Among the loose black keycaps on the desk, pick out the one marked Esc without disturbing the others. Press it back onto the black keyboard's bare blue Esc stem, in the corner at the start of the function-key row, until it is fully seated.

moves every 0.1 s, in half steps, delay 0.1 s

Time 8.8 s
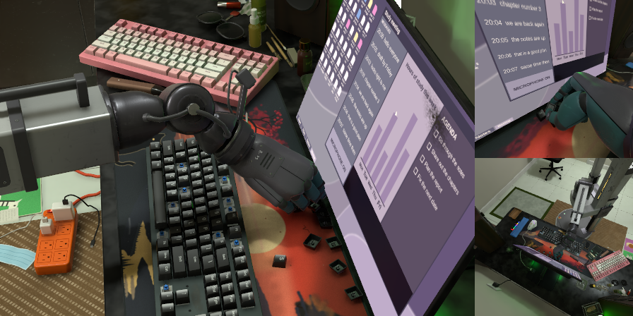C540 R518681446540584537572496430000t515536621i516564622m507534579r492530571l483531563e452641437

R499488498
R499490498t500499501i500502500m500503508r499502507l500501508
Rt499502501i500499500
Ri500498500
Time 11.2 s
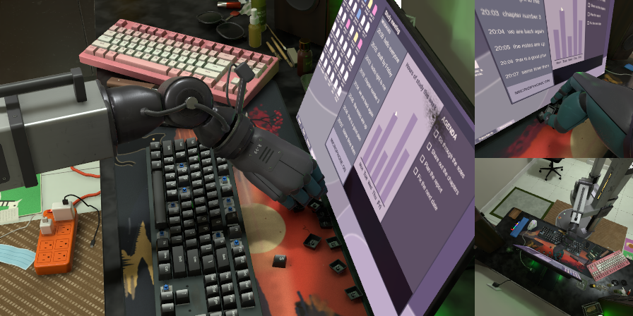C540 R518679446540584537572496430009t515528622i515567623m507537587r491532578l482532570e452639437

hold
R502502499500502500500
R503504501500510500500
R502508503502516499500
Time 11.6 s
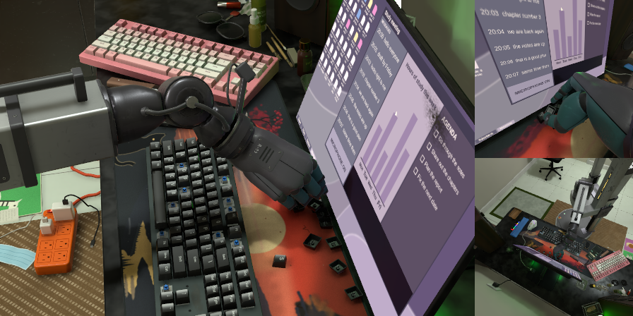C540 R518679446540584536571496429009t515528622i515567623m507537587r491532578l482532570e452639437

R502512503502514499500
R502514499
R501512497
R501508497
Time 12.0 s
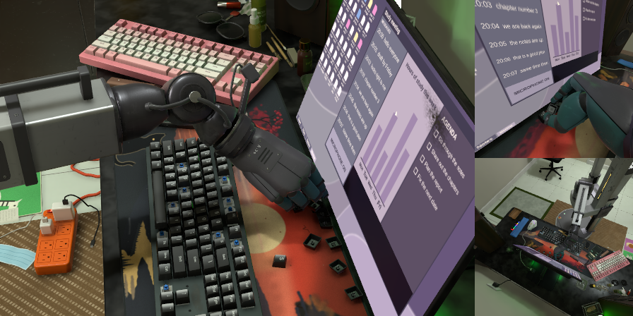C540 R518681447544584533565496424009t515528622i515567623m507537587r491532578l482532570e452641440

R501506497
R499506498
R499506498
hold
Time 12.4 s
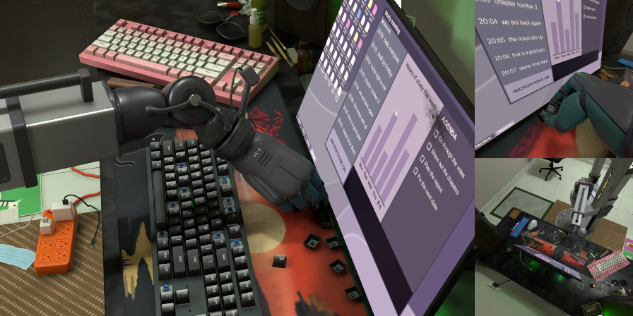C540 R518682447544584533565496424009t515528622i515567623m507537587r491532578l482532570e452642440

R501504497
hold
hold
R502502499501500502500
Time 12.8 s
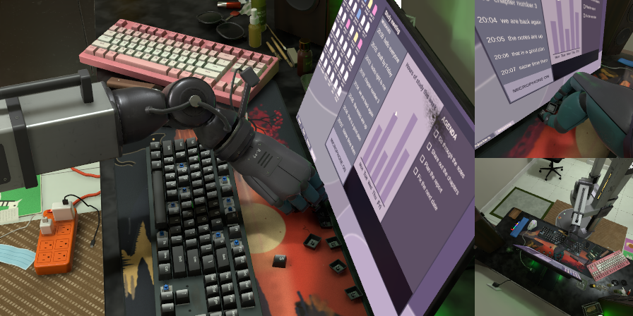C540 R518682447544584533565496424009t515528622i515567623m507537587r491532578l482532570e452642440

R502502499502500503500
R502502499504502502500
R502500499503506501500
hold
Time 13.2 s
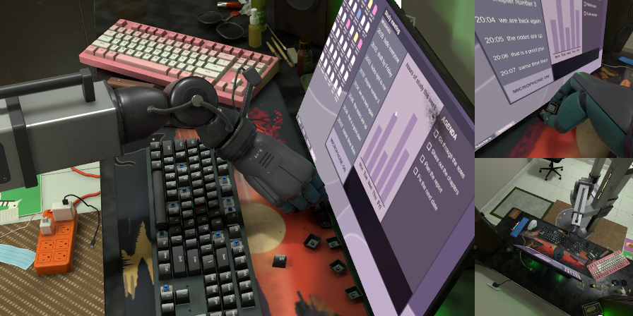C540 R518682447543584534564499423009t515528622i515567623m507537587r491532578l482532570e453642440

hold
hold
Rt500504500i501496499
Rt500505500i501494499
